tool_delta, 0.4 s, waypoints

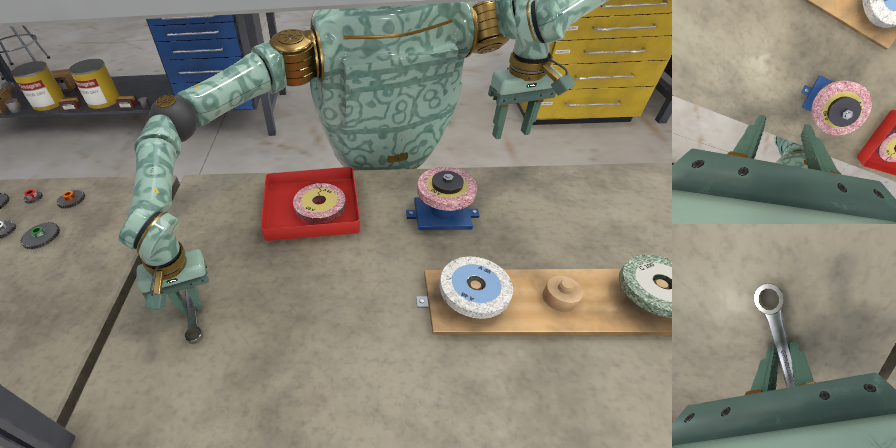R -327 666 462, 0 100 0, -95 0 -32, 19. L 327 480 728, 1 100 -1, -99 0 -16, 50. Base. Camera 678, -4 71 71, 100 6 0

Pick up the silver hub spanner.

R508456438500500498482 L501500500500500500500
